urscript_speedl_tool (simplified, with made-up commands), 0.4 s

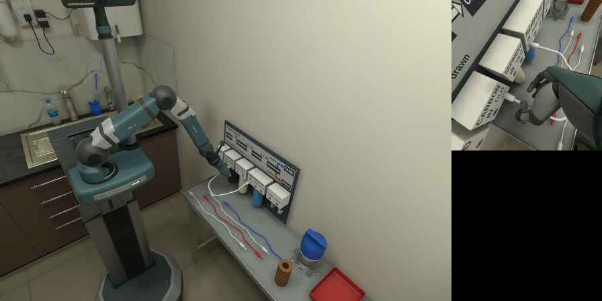R 20 933 1095, 11 67 74, 56 57 -60, 14, tips 17 27 107, 17 69 108, 6 43 74. Base. Camera 1933, 1 59 81, 100 -3 0

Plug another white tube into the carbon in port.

speedl(in_tool([-0.058, -0.014, -0.224, -0.11, 0.27, -0.38]), a=5)
rq_move(222)
set_thumb([0.000, 0.000, 0.000])
set_index([0.001, -0.002, 0.001])
set_middle([0.000, 0.000, 0.000])
set_base([0.000, 0.000, -0.002])
